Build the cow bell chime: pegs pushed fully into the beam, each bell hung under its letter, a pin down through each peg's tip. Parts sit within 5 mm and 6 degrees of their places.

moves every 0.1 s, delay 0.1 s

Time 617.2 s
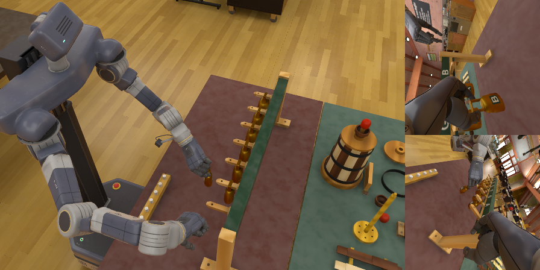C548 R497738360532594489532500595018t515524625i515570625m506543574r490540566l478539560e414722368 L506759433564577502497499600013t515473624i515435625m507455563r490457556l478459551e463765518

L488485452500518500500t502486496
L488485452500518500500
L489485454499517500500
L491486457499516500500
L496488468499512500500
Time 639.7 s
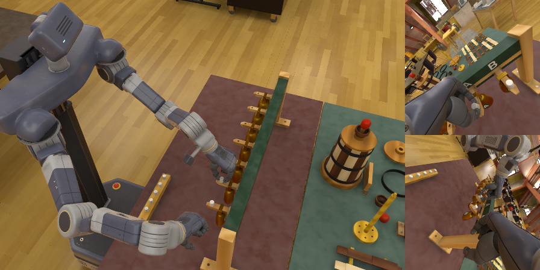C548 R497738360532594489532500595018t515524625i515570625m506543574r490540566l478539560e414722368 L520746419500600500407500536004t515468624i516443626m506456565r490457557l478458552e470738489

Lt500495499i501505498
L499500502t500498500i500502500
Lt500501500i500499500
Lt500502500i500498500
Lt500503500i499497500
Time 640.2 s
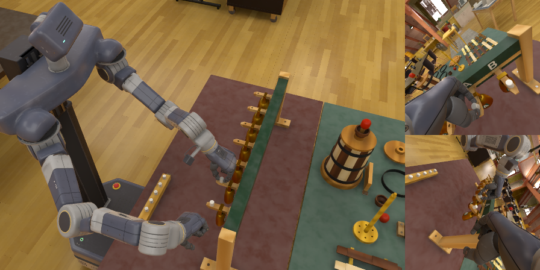C548 R497738360532594489532500595018t515524625i515570625m506543574r490540566l478539560e414722368 L520746419500600500407500536006t515469624i516442626m506456565r490457557l478458552e470738489

Lt500504500i499496500
Li499493500m500501504r500500503l500500502
Lt500501500m500501505r500500504l501502505
Lt500499500m500500504r500501504l500501504
L499498501m500500502r499500503
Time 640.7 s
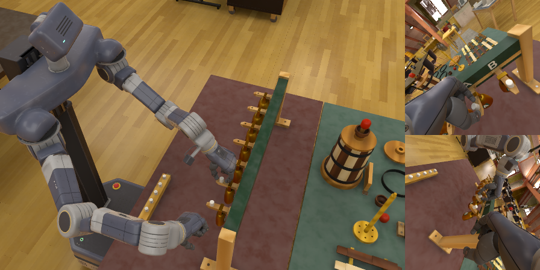C548 R497738360532594489532500595018t515524625i515570625m506543574r490540566l478539560e414722368 L520746419500600500407500536013t515473624i515435626m506457569r490457560l479460555e470738489

L499492501m500500502r500503504l500500502
L497485502i500500499m500500502r500502504
L491482504m500500502
L482484506m500500502r500500502l500500501
L469493508m500500502e498507501
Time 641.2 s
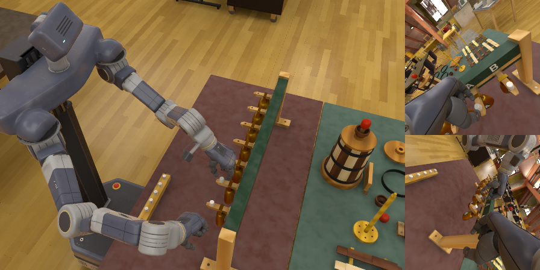C548 R497738360532594489532500595018t515524625i515570625m506543574r490540566l478539560e414722368 L519741420500600500407500536012t515472624i515434625m506456571r490460565l478460558e470736489

L458504508t500503500i500498500m500500502e494517503
L455517506m500500502l501501501e489525503
L455528503t500502500e486529503
L457534501
L458535500
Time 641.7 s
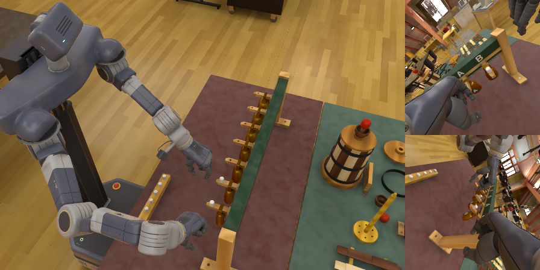C548 R497738360532594489532500595018t515524625i515570625m506543574r490540566l478539560e414722368 L496748422500600500407500536015t515475624i515432625m506457574r490460566l479461559e464750491

L459534500
L458534500
L456532501
L456531501
L455529502
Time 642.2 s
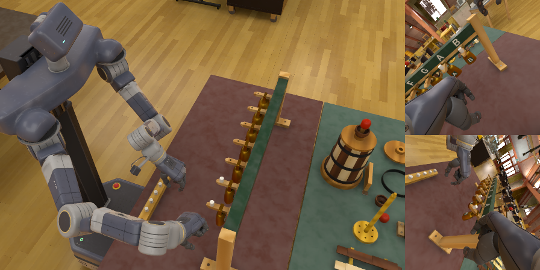C548 R497738360532594489532500595018t515524625i515570625m506543574r490540566l478539560e414722368 L473766422500600500407500536016t515475624i515432625m506457574r490460566l479461559e452764494

L455528502
L456527502
L460526502e484511505
L471522502
L483516502
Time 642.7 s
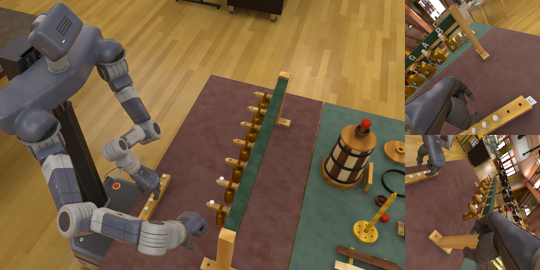C548 R497737360532594489532500595018t515524625i515570625m506543574r490540566l478539560e414722368 L450782422500600500407500536016t515475624i515432625m506457574r490460566l479461559e443772497

L493509502
L498502501
hold
hold
L500506501
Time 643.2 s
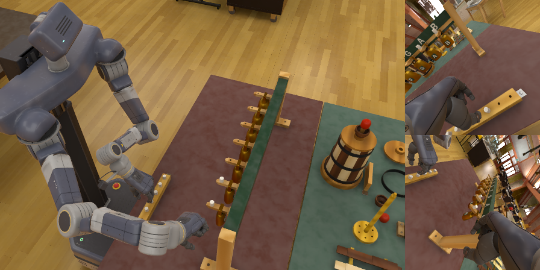C548 R497738360532594489532500595018t515524625i515570625m506543574r490540566l478539560e414722368 L447785422500600500407500536016t515475624i515432625m506457574r490460566l479461559e442773497

L500514501
L500523501
L500528501
L500528501
L499523501t500495500i500503500
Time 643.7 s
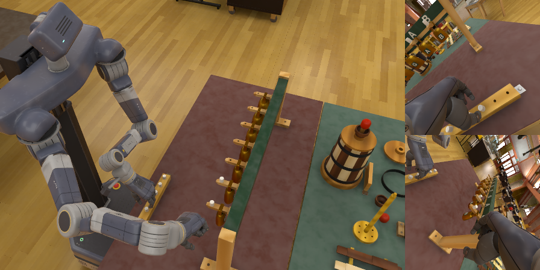C548 R497738360532594489532500595018t515524625i515570625m506543574r490540566l478539560e414722368 L447796422500600500407500536016t515475624i515432625m506457574r490460566l479461559e439776501

L499515501
L500509501t500495500i500504500
L500505501t500496500i500504500
Lt500496500i500504500
Lt500496500i500504500
